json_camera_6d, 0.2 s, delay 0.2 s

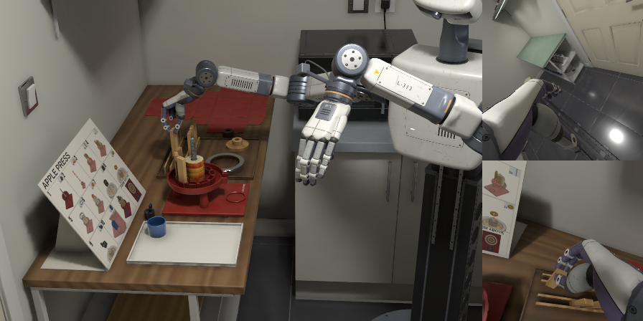R -227 -103 2180, -6 97 24, -94 -13 31, 6, tips 15 37 124, 24 58 125, 5 58 125, -10 43 56, -22 42 51. L 157 11 1365, 4 89 46, 59 -39 71, 96, tips 15 12 123, 21 -106 124, 4 -106 125, -13 -107 122, -28 -104 102. Base. Camera 1059, -4 -89 -46
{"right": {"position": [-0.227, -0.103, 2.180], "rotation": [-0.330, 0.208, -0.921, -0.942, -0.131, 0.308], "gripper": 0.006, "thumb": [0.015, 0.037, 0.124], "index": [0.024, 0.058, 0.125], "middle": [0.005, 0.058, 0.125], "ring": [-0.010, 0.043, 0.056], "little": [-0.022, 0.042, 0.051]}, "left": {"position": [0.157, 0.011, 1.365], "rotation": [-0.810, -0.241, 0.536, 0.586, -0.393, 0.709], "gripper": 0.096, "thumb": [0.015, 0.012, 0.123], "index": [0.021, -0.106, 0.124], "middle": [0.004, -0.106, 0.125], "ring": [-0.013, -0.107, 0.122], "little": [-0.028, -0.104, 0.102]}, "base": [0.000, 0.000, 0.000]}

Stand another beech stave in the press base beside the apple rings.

{"right": {"position": [-0.202, -0.097, 2.100], "rotation": [-0.610, 0.141, -0.780, -0.780, -0.279, 0.560], "gripper": 0.000, "thumb": [0.018, 0.062, 0.113], "index": [0.022, 0.045, 0.120], "middle": [0.005, 0.046, 0.119], "ring": [-0.010, 0.044, 0.055], "little": [-0.021, 0.041, 0.051]}, "left": {"position": [0.156, 0.011, 1.364], "rotation": [-0.810, -0.241, 0.535, 0.586, -0.393, 0.709], "gripper": 0.096, "thumb": [0.015, 0.012, 0.123], "index": [0.021, -0.106, 0.124], "middle": [0.004, -0.106, 0.125], "ring": [-0.013, -0.107, 0.122], "little": [-0.028, -0.104, 0.102]}, "base": [0.000, 0.000, 0.000]}
